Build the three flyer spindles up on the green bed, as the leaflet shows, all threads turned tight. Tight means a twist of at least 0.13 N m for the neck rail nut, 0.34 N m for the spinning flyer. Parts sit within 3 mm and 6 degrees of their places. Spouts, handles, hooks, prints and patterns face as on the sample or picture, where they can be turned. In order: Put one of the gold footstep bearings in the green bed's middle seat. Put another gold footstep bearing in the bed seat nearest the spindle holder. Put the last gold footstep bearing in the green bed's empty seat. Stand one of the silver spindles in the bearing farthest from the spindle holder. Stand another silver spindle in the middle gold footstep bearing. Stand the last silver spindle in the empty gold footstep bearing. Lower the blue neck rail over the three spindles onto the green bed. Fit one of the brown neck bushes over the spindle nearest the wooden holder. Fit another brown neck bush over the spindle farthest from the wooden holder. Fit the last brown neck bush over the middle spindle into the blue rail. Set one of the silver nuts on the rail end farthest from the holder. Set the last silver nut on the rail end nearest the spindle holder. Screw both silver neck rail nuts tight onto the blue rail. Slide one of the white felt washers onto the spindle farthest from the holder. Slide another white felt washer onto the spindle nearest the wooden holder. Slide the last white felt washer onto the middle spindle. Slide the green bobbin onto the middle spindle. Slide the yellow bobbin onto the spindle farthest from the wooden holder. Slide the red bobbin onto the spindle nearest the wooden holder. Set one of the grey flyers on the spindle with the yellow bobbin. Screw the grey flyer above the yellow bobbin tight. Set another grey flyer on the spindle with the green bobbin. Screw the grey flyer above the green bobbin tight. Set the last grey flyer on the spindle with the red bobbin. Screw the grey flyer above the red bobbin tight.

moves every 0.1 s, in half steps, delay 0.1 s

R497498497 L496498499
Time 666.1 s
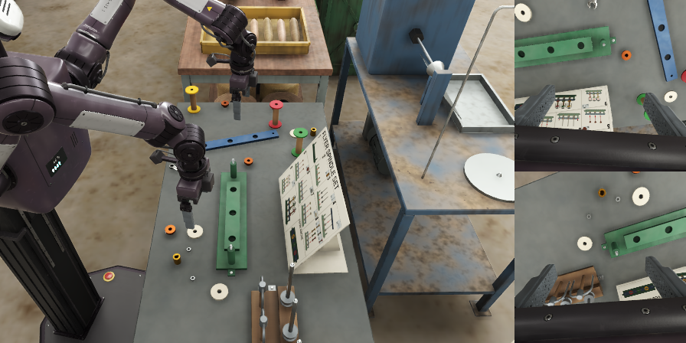C546 R468707412500600500519500598110e413594371 L493698506500600500520500598110e424607529

hold
L496496501
R498500499 L496496507
L495496513501502498500
L491494518499502498500
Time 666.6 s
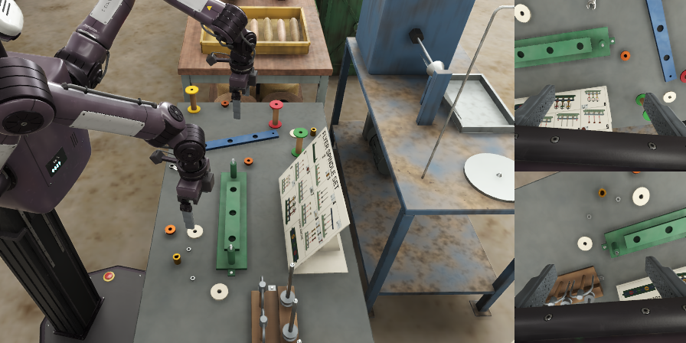C546 R468707412500600500519500598110e414594372 L493698508500600500520500598110e423608530

R496498499 L488494524499502498500
L487494528499502498500
L486494529499504498500e480500511
L483496533497504495500e478500513
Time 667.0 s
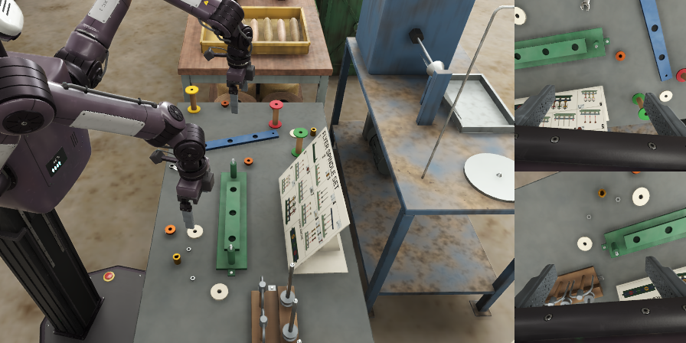C546 R468707412500600500519500598110e413594372 L491697514502600498522501597110e418608534

L481498534497506497500
L477500533497506497500
L475504533495508497500
L473508532493510496500
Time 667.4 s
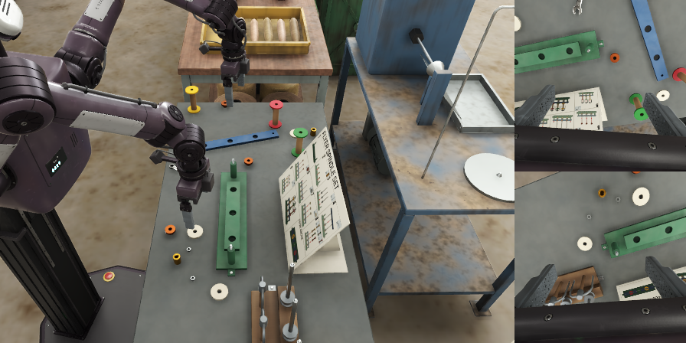C546 R468707412500600500520500598110e414594372 L487698521505600494527504596110e411611539

L472512530493510496500
L470518521493512496500
L469522515491514496500
L469526506489518495500
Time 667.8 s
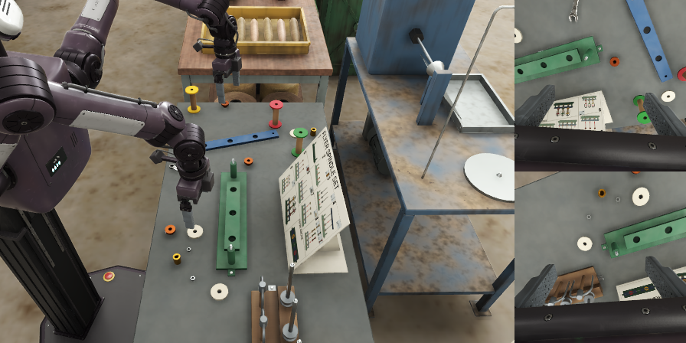C546 R468707412500600500519500598110e414594372 L482701527507599488535509593110e405615544

L470530496489520495500e478536521
L472534487487524495500e482544522
L475538477485526494500e488552522
L478538465485530494500e493556521
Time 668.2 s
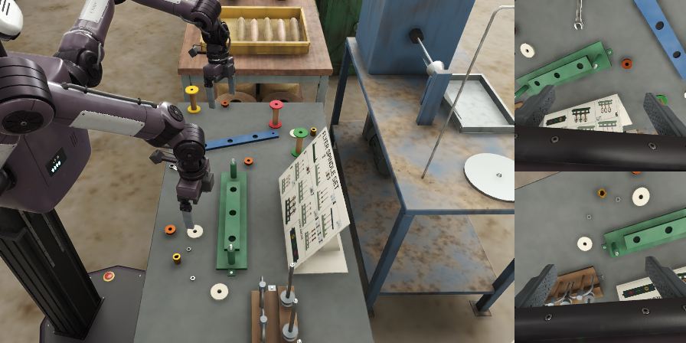C546 R468707412500600500520500598110e414594371 L476710525508597475553517583110e397626551

L481538456486532492500e495556517
L484536444486536490500e503556513
L488534435486540490500e511562513
L490530427484542490500e521562507
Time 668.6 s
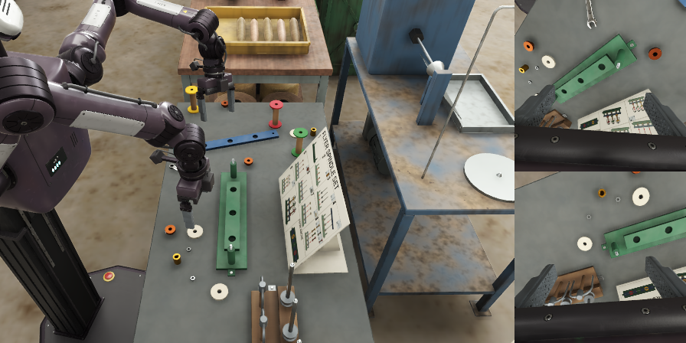C546 R468707412500600500519500598110e414594371 L473718513505593463575521563110e397638554

L492526419485544486500e524556502
L491522415488546484500e529552499
L492514411490550483500e538544496
L492510411490552483500
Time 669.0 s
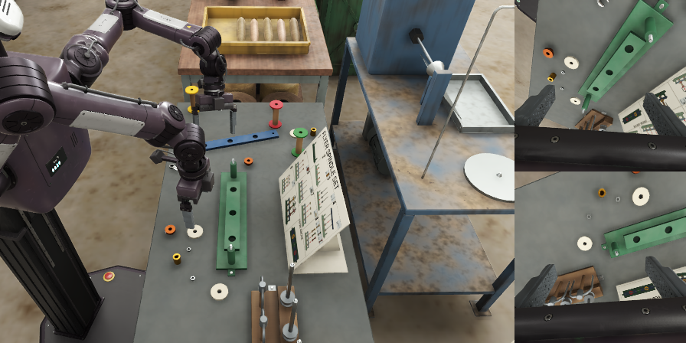C546 R468707412500600500520500598110e414594371 L472723495500588453594516530110e403648554

L492506413492552481500
L489504415493554480500e547530487
L488500420495554480500e552520485
L488496427497554479500e552506483
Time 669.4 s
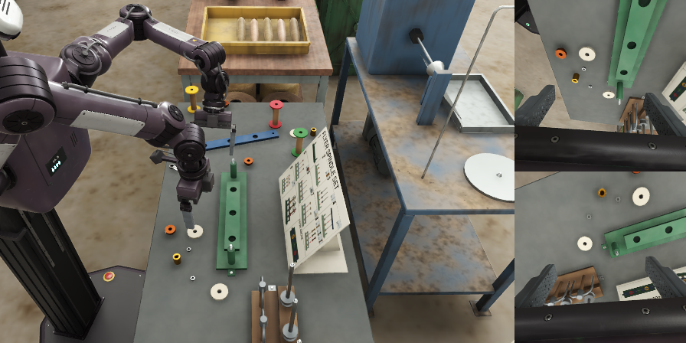C546 R468707412500600500519500598110e414593372 L470725477492586450599503489110e413654551

Re503508503 L486494434500554477500e551494478
L486492443502554478500e547490477
L485492453506552479500e548486475
L487492462507550479500e548480475
